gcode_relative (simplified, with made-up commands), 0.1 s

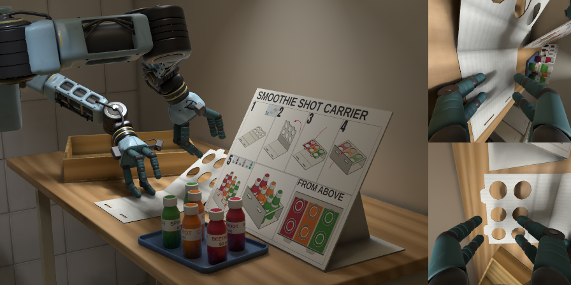R 573 19 128, 51 0 -86, -86 -2 -51, 56, tips 19 -36 131, 19 36 131, -19 35 131, -19 -36 131. L 434 62 37, 2 -80 -61, 0 -61 80, 45, tips 19 31 131, 19 -31 131, -19 -31 131, -19 31 131. Base. Camera -201 -1397 471, 48 85 -21, 87 -49 -3

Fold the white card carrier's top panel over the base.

T1 G91 G1 X7.9 Y-1.3 Z-7.5 A-0.1 B3.2 C0.0 S55.8
T2 G91 G1 X0.0 Y0.0 Z0.0 A0.0 B0.0 C0.0 S73.0
T2 M100 (middle) 0.0 -1.0 0.0
